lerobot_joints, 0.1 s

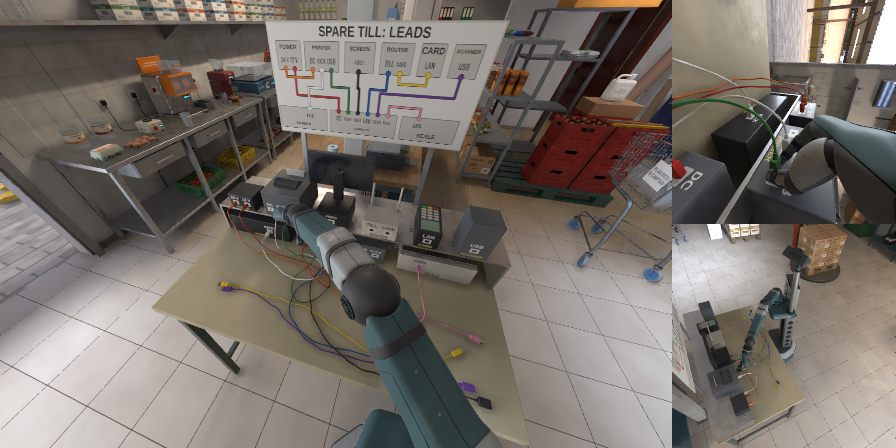R joints -61 61 48 12 -62, 490 730 193, 73 21 -65, -27 96 1, 0, tips 19 33 124, 16 58 126, 6 38 71. Torso joints 657. Base. Head 32 42. Camera 9 218 766, 63 40 -67, 54 -84 0
{"j1.pos": -61.0, "j2.pos": 61.2, "j3.pos": 48.0, "j4.pos": 11.9, "j5.pos": -62.2, "grip.pos": 0, "thumb_x.pos": 18.6, "thumb_y.pos": 33.3, "thumb_z.pos": 124.4, "index_x.pos": 15.7, "index_y.pos": 58.3, "index_z.pos": 125.8, "middle_x.pos": 6.1, "middle_y.pos": 37.5, "middle_z.pos": 70.6, "t1.pos": 657.0, "forward.pos": 0.0, "left.pos": 0.0, "turn_left.pos": 0.0, "pan.pos": 32.3, "tilt.pos": 42.0}

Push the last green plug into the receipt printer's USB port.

{"j1.pos": -60.6, "j2.pos": 62.1, "j3.pos": 46.5, "j4.pos": 12.5, "j5.pos": -62.1, "grip.pos": 0, "thumb_x.pos": 19.7, "thumb_y.pos": 60.7, "thumb_z.pos": 112.8, "index_x.pos": 21.3, "index_y.pos": 30.9, "index_z.pos": 112.8, "middle_x.pos": 6.0, "middle_y.pos": 37.5, "middle_z.pos": 70.7, "t1.pos": 656.9, "forward.pos": 0.0, "left.pos": 0.0, "turn_left.pos": 0.0, "pan.pos": 32.3, "tilt.pos": 42.0}
